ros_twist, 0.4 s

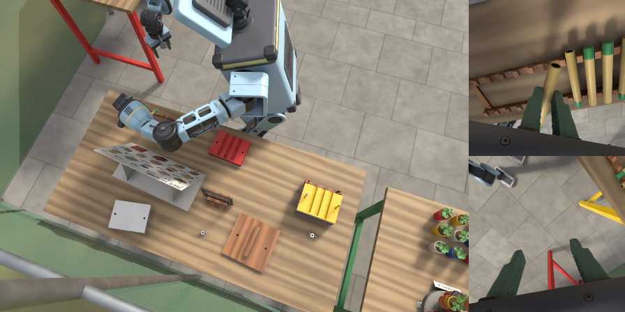R 445 -66 235, 0 0 -100, 71 70 0, 62. L 532 222 86, -13 -15 -98, 71 -70 1, 14. Base. Camera -8 904 1540, 5 -33 -94, -100 -7 -3

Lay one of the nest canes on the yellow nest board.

right_twist: {linear: {x: 0.000, y: 0.000, z: 0.000}, angular: {x: 0.00, y: 0.00, z: 0.00}}
right_gripper: {position: 0.062}
left_twist: {linear: {x: -0.028, y: 0.056, z: 0.072}, angular: {x: -0.01, y: 0.01, z: -1.63}}
left_gripper: {position: 0.000}
cmd_vel: {linear: {x: 0.000, y: 0.000}, angular: {z: 0.000}}
